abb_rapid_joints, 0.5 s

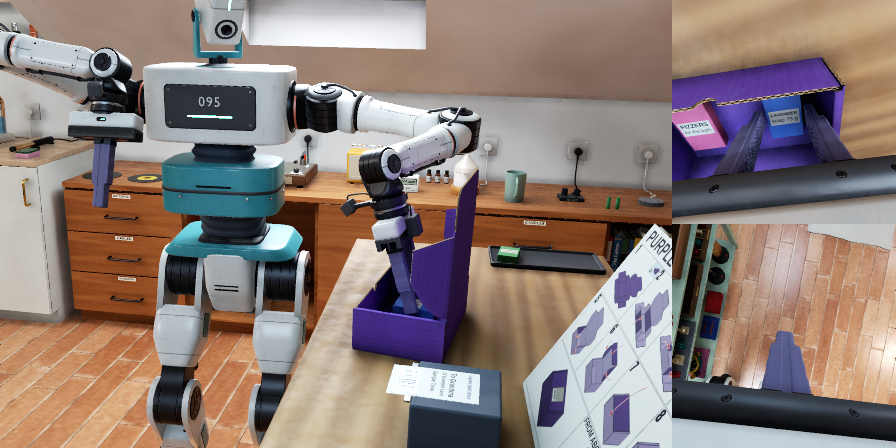R joints 121 42 -103 128 -86 81 -94, 406 -139 1028, 34 0 -94, 0 -100 0, 0. L joints 68 76 -76 111 -114 91 -68, 412 460 870, 7 29 -95, -97 23 0, 55. Torso joints 353. Base. Camera 1582 434 1350, -96 -10 -28, -11 99 2
T_ROB_R: MoveAbsJ [121.3,41.8,-102.7,128.5,-86.5,80.8,-94.3], vmax, fine, tool0;
T_ROB_R: g_MoveTo 0.0;
T_ROB_L: MoveAbsJ [68.1,76.3,-76.5,111.1,-113.7,91.0,-68.2], vmax, fine, tool0;
T_ROB_L: g_MoveTo 54.6;
Set_torso [353.2];
Set_base [0.0,0.0,0.0];

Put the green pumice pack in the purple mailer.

T_ROB_R: MoveAbsJ [121.6,41.7,-102.4,128.4,-86.0,81.1,-94.4], vmax, fine, tool0;
T_ROB_R: g_MoveTo 0.4;
T_ROB_L: MoveAbsJ [80.4,79.3,-73.9,116.5,-101.7,103.4,-61.6], vmax, fine, tool0;
Set_torso [350.7];
Set_base [0.0,0.1,0.0];
